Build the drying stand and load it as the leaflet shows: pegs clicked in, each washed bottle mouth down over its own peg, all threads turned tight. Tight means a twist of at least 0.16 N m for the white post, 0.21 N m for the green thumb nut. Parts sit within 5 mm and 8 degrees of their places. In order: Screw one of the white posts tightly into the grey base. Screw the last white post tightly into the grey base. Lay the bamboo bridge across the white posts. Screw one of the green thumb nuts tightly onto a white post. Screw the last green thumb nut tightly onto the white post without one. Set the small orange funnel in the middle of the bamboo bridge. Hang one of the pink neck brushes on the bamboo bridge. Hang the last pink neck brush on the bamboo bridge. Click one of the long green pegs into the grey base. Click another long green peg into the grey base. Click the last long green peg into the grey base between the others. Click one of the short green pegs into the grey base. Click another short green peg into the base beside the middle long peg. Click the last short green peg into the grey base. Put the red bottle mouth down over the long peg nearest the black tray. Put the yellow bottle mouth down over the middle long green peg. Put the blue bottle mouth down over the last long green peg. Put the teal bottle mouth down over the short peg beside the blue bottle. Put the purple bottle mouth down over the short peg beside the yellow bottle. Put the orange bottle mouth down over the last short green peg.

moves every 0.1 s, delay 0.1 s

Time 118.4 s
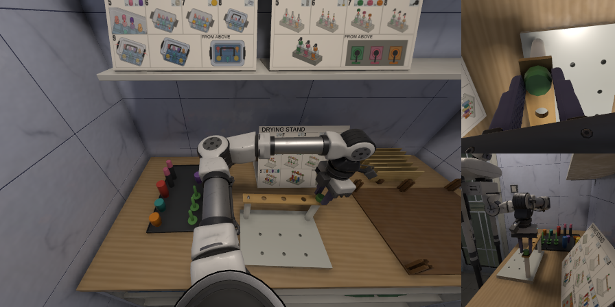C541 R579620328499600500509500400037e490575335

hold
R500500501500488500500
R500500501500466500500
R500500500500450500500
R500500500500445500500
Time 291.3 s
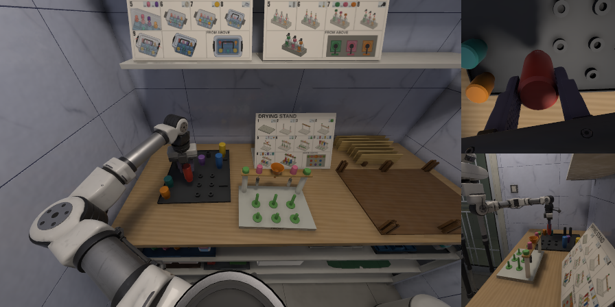C541 R458629368500600500599500515037e420580287

R548489472499516500500
R549489474500517500500
R549488476500517499500
R550487478499517499500
R552487481499518500500e513495522
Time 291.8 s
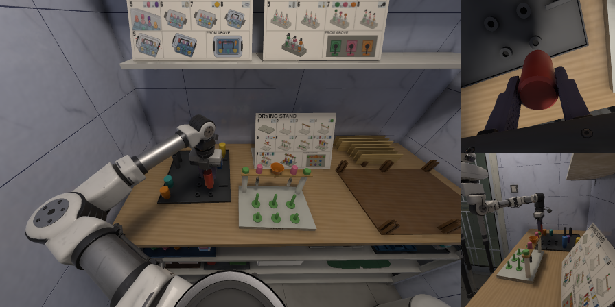C541 R484622354500600500599500484037e422577290

R552487484499519500500e515496525
R551487487499519500500
R551487489500519500500
R551488490500518499500
R549489491500518499500
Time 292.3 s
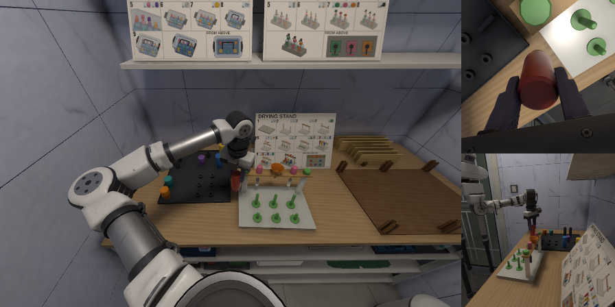C541 R512615347499600500587501450037e434573306

R543493493500516500500
R536500494500513500500
R524507496500509499500
R512511498
R504508499500501500500
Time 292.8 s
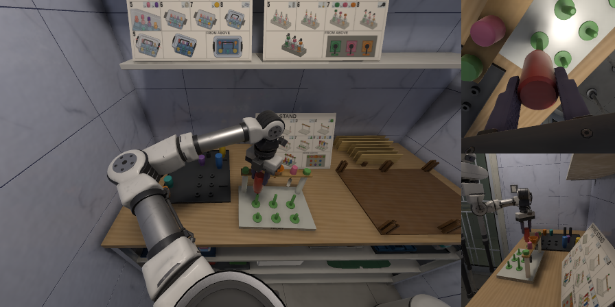C541 R528616344500600500575500433037e444572315

hold
hold
hold
R499504501
R499509501499500500500
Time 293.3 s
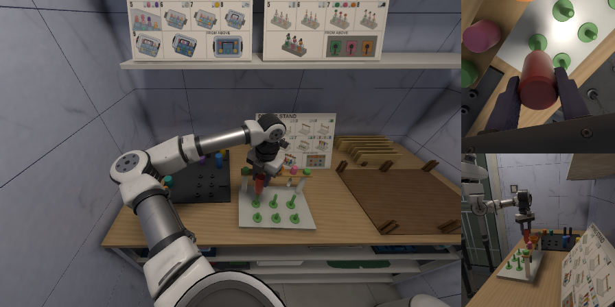C541 R528618344499600500574500433037e444573316

R500514501
R500518500
R500522499
R500524500
R500525500
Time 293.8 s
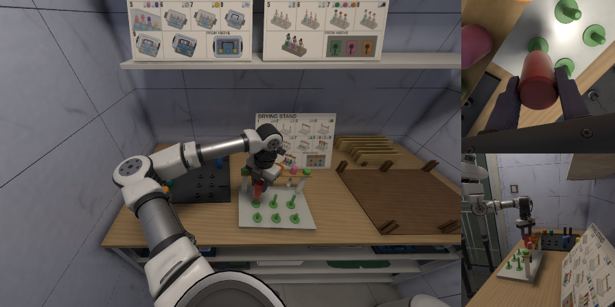C541 R528628344499600499574500433037e444578316

R500525500
R500521500
R500516500
R500508500
R500502500
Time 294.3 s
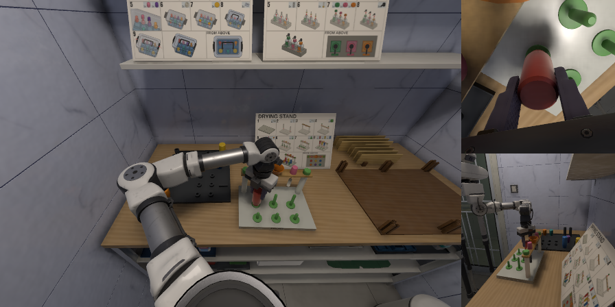C541 R528638344499600499574500433037e443583315

R500500500
hold
R500500500500500500515
hold
hold
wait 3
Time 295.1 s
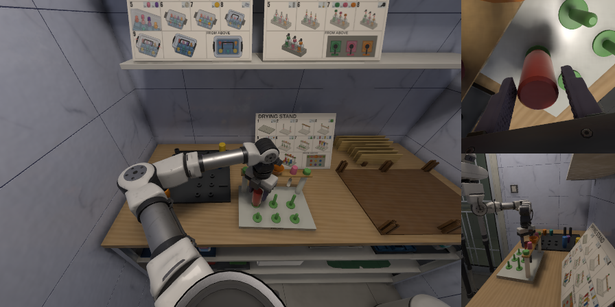C541 R528638344499600499574500433052e443583315

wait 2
R500489500
R500476500e500492501
R500462500
R500452501
R498447503500499500500
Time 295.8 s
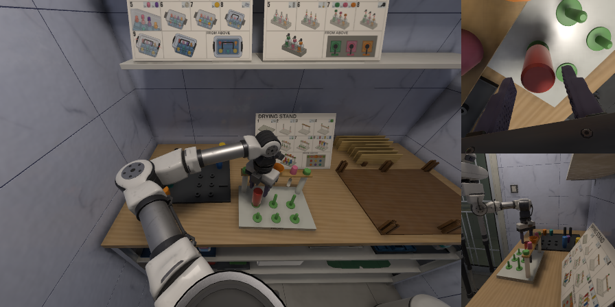C541 R528626344499600499574500433052e444576316

R495448506501497500500e500467496
R488458515502492500500e498469493
R482470525503488500500
R478484530504486500500
R477496531504486500500
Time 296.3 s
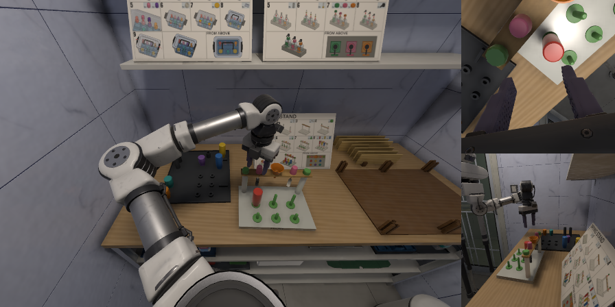C541 R522603353500600503583502444052e442563312

R477503533504486500500
R477506536504485500500
R477509540505485500500
R478512543505486499500
R479515546505486499500
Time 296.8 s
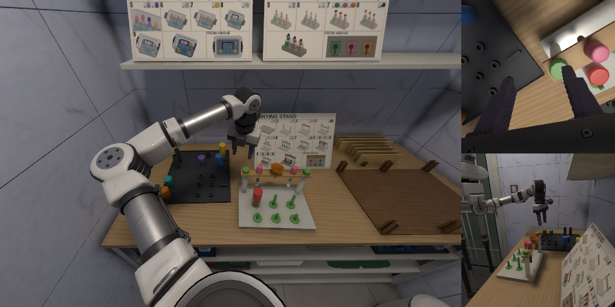C541 R510606372498599510595505469052e441565312

R479518548505487499503
R481519549505488499500
R482520549504488499500
R483521549504488499500
R484522548505489499500
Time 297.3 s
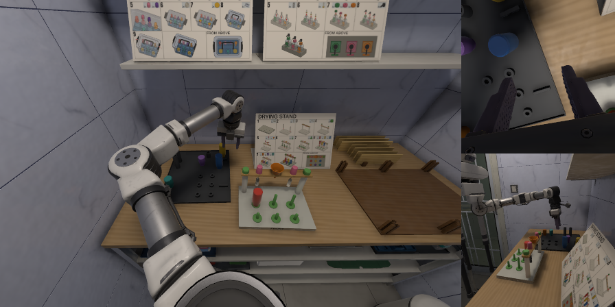C541 R499616398497599516600504493054e448570318

R485522548505489498500
R485521548504490498500
R487519543504491499500
R490516536504492499500
R493513526503494499500
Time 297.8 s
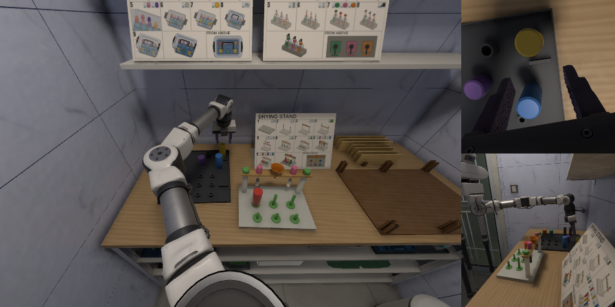C541 R491628425497597522599500514055e462576327

R495508517502496500500
R498504509
hold
hold
R500500500
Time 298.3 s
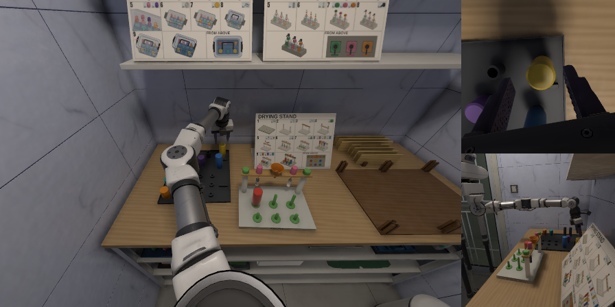C541 R489630429496597524598500518055e466577329

R500501500
R501508500
R501517500
R501523501
R500525501
R500521500
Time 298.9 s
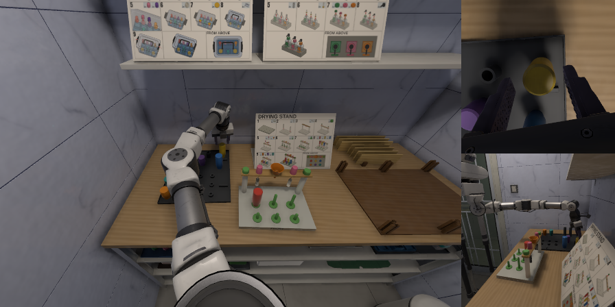C541 R490638430496597524598500518055e466582329

R500514500
R500506500
hold
hold
R500500500500500499473
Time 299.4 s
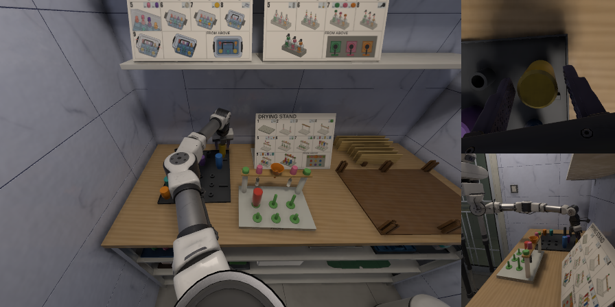C541 R490643430496597524598500518055e466584329

hold
hold
hold
hold
hold
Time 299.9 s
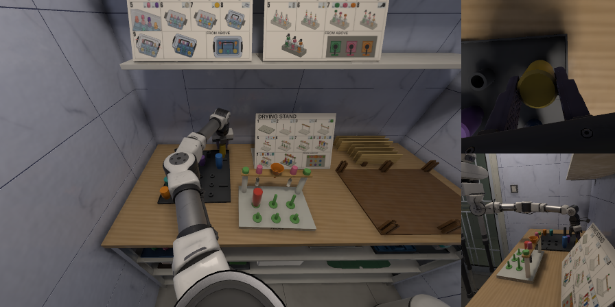C541 R490643430497597524598499518036e466584329

hold
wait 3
R500490499
R502478497
R507467489500501500500
R514463480499502500500
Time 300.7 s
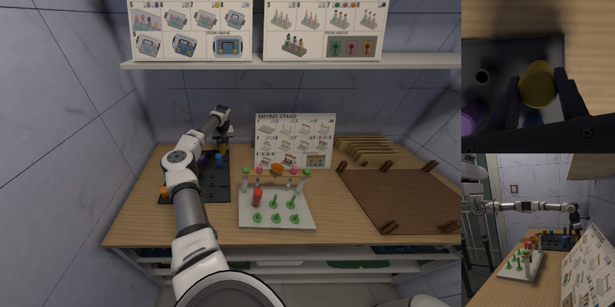C541 R491635427497597524599499517036e463580328

R519465472499502500500e481485490
R523468467499502500500e481487489
R525470464500503500500
R525470463500503500500
R525471463499503500500
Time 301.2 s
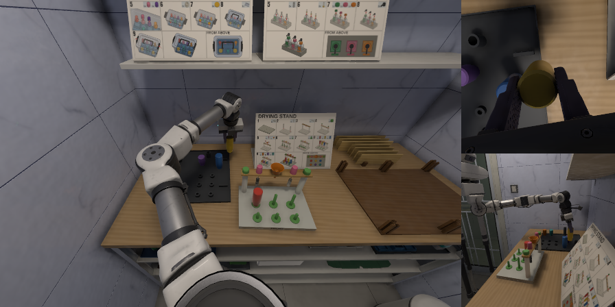C541 R503617410497597525599500513036e453571322

R526472463
R526473462499502500500
R527475461499503500500
R527477460499503500500
R528478460499503499500
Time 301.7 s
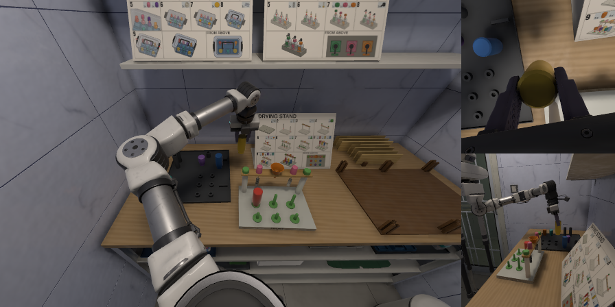C541 R517602389498597525600500508036e450562318

R529480459499503499500
R529482458500503500500
R529485458500503500500e505492501
R530487458499503500500
R530489457499503500500
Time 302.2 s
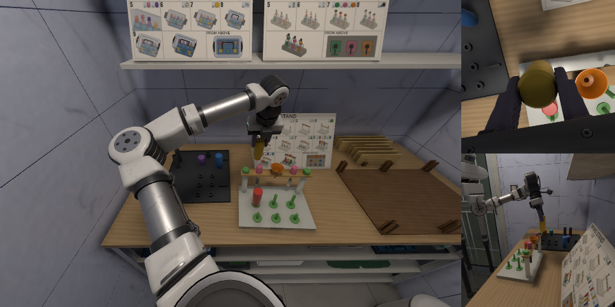C541 R532593367499597525600500502036e452556317

R531492456499504500500
R529502458499503500500
R527515462500503500500
R519531473
R511542484499501499500
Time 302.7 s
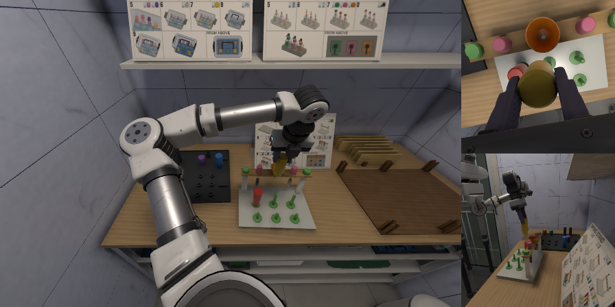C541 R546598346500597525600501497036e457554320

R505543493499501499500
R501537498
R500527500
R500518500
R500509500
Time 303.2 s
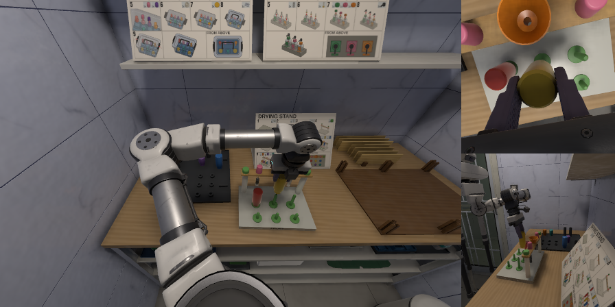C541 R547616344501597524600500496036e457562322

R500503500
hold
hold
R500504501
R499509501
R499514501
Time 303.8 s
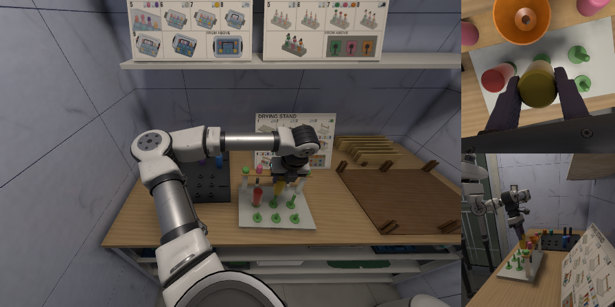C541 R547618344501597525600500496036e457563322

R500517500
R500521500
R500524500
R500526500
R500526500e499515502
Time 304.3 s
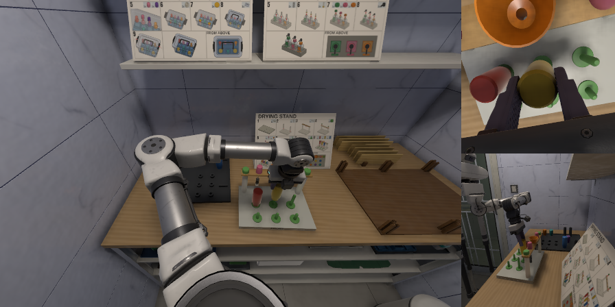C541 R547629345501597525600500496036e457568323

R500522500e500515502
R500516500
R500508500
hold
hold
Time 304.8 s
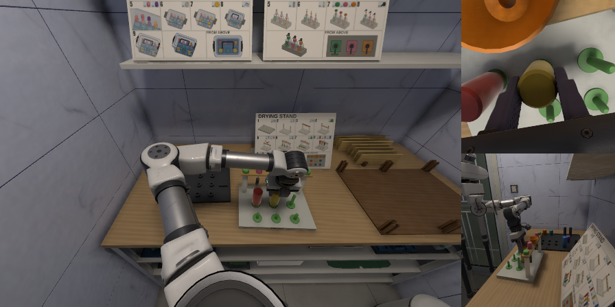C541 R547637345501597525600500496036e457573324

R500500500500500500516
hold
hold
hold
hold
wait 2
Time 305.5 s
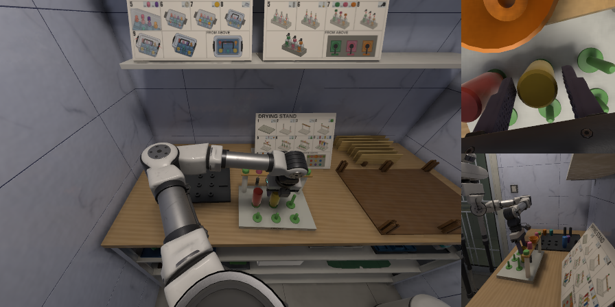C541 R547637345501597525600500496052e457573324

hold
R500489500
R500476499
R500461500
R500452501
R498448503499499500500
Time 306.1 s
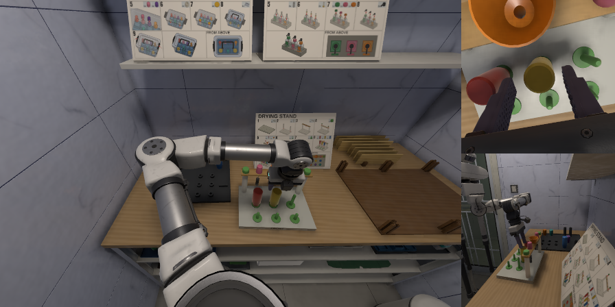C541 R547619345501597525600500496052e456565323

R493449506499497499500
R484458515498492498500
R476470524497488497500
R471484529496486497500e485503491
R469496530496485497500
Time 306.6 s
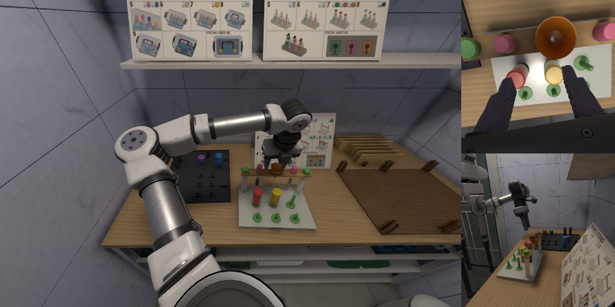C541 R537602354501598520599496513052e451558317

R469503531497484498500
R469505531497484498500
R469508530496484498500
R469511530496484498500
R469513530497485498500
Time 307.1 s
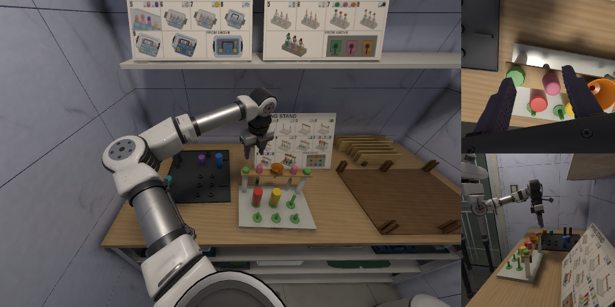C541 R521605371500599513591494542052e446562315

R469515530497485498500
R469518530497485498500
R469520530497484499500
R469521530497484500500
R470523530497485500500
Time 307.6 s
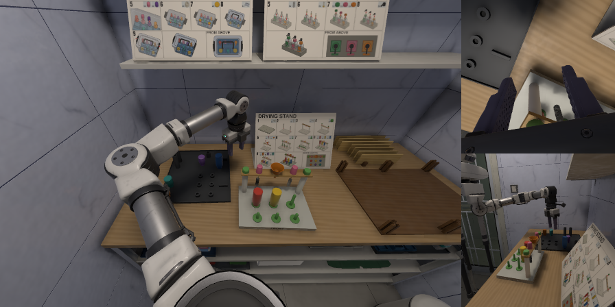C541 R504616387500600506574496567052e445568316

R470525530497485499500
R470525529497485499500
R473523526497486500500
R478520522498488501500
R484514516499492501500
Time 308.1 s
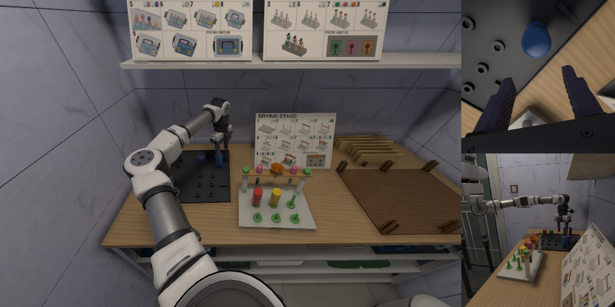C541 R489628402500600500554500584052e450574320

R489509511500495500500
R495505506500497500500
hold
hold
hold
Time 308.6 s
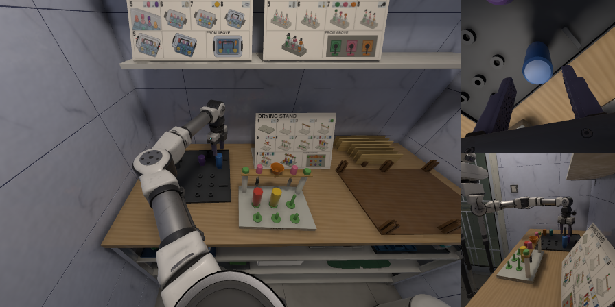C541 R486631405500600499550501587052e452576322

R500507500
R500516500
R500523500
R500524500
R500520500
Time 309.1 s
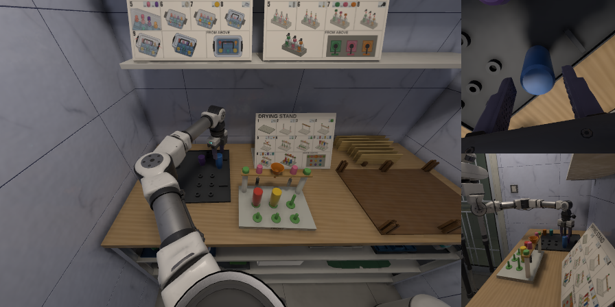C541 R486640405500600499550501587052e452580322

R500514500
R500507500
hold
hold
R500499500500500500476
hold
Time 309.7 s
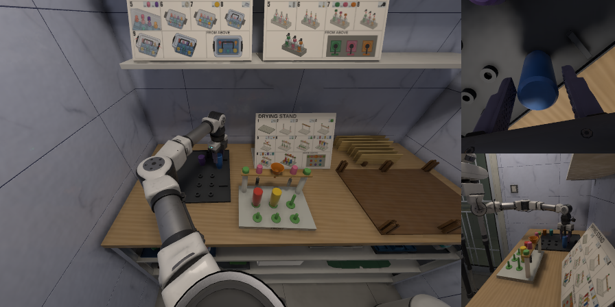C541 R486643405500600499550501587052e452582322

R500500500
hold
hold
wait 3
R501489499
R504477497500501500500
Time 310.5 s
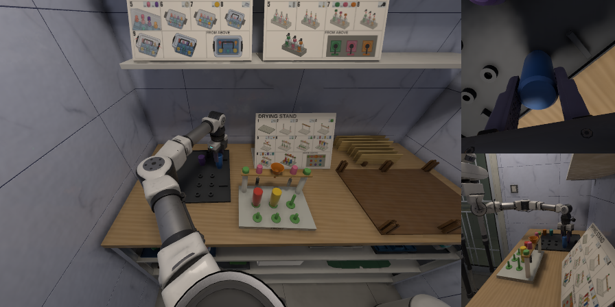C541 R486643405500600499550501587036e452581321

R515468489500503500500
R526465480500504500500
R532464475500504500500
R534464474499504500500
R535465474499505500500
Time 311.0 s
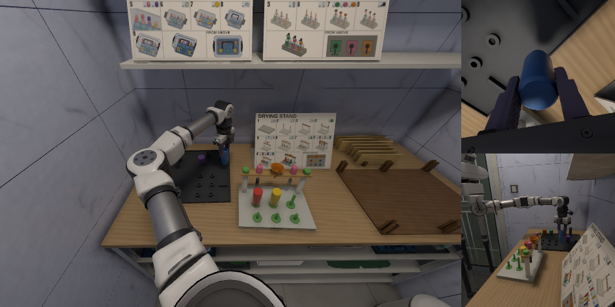C541 R497625396500600500555500584036e450571319

R535465473499505500500e503487500
R535466472499505500500e505487501
R536467472499505499500e508483502
R537468473500505500500e510482502
R538470472500505500500
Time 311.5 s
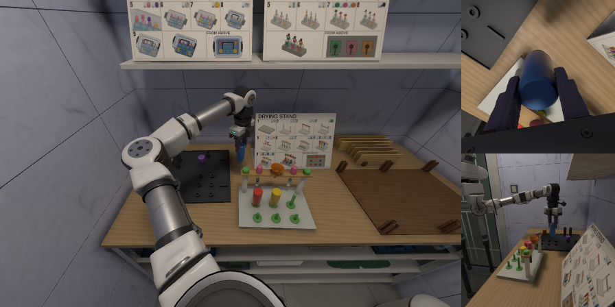C541 R516606381500600499562501578036e453562320

R539472471499505500500
R539473470499505500500
R539475469500505499500
R540478469500505499500
R541480469500506500500
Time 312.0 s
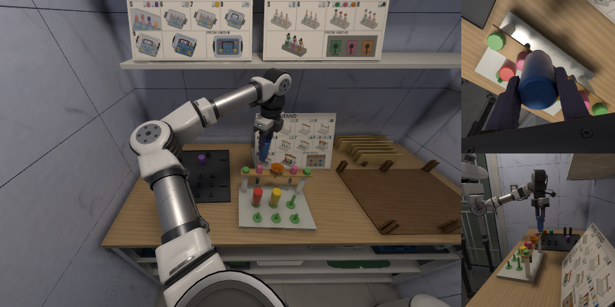C541 R537592365500600500569500572036e462554323

R542482468499506500500
R542486467499506500500
R542493468500506500500
R536512473500505500500
R528532479500503499500
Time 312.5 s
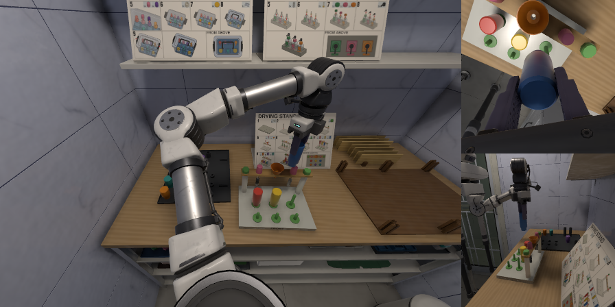C541 R560585347499600500577501564036e477549326

R515546488500502499500
R505551496
R501548500
R500541500
R500530500
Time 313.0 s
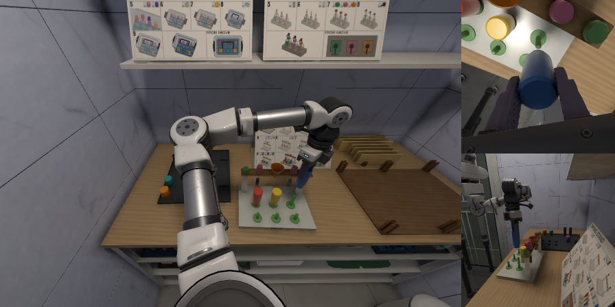C541 R566610343499600500579501562036e477560330

R500519500
R499509500
R499503500
R500500500
hold
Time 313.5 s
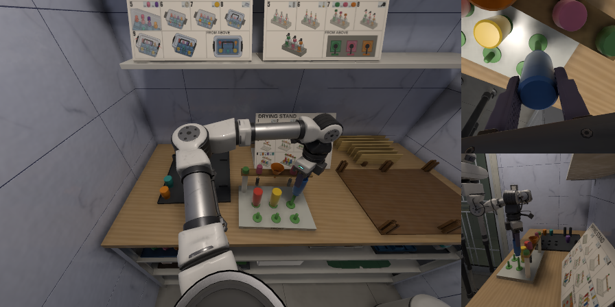C541 R566617343499600500579501562036e477563331

R500500500
R500504500
R499509501
R499514501
R500518500
R500522500
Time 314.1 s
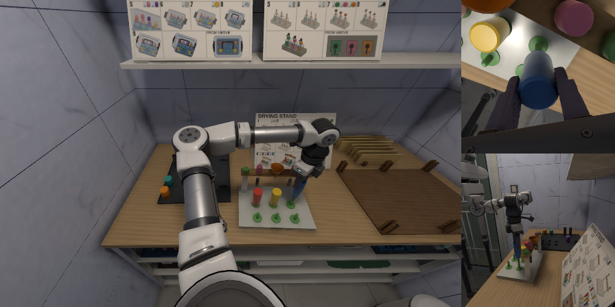C541 R566623343499600500579501562036e476565331

R500524500
R500525500
R500525500
R500521500
R500516500
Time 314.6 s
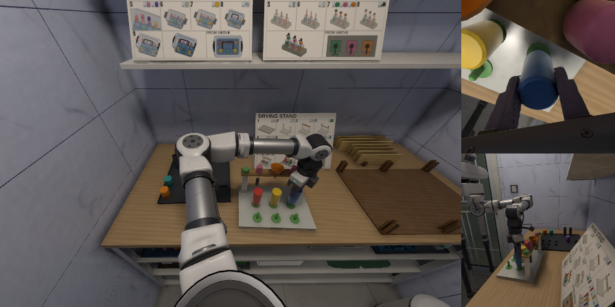C541 R566636343499600500579501562036e476572332

R500508500
hold
R500500500
hold
R500500500499500500516
hold
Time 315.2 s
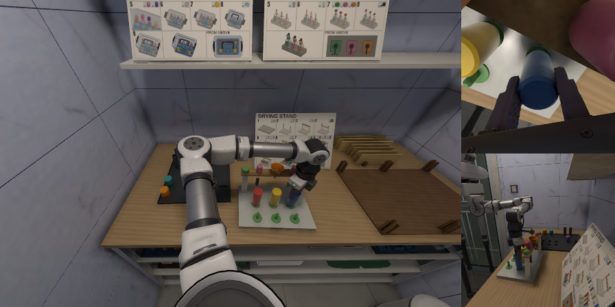C541 R566638343499600499579501562036e476573332

hold
hold
hold
hold
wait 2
R500489500
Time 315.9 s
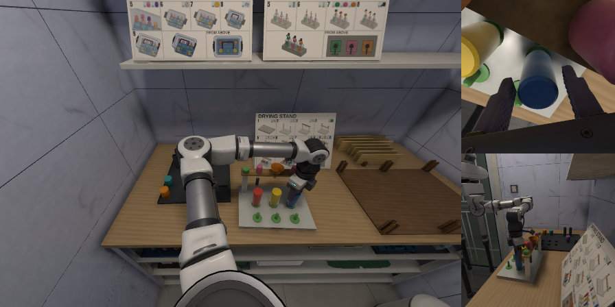C541 R566638343499600499579501562052e476573332

R500476500
R497463499
R492455496
R483454491
R473460487
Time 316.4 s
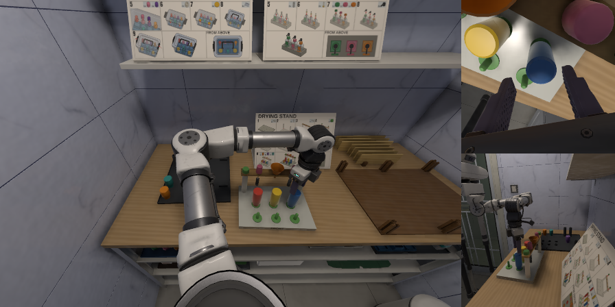C541 R563621342500600499579501562052e472563329

R462472485
R454484485
R449495492
R446502500e454511474
R446507506500499501500
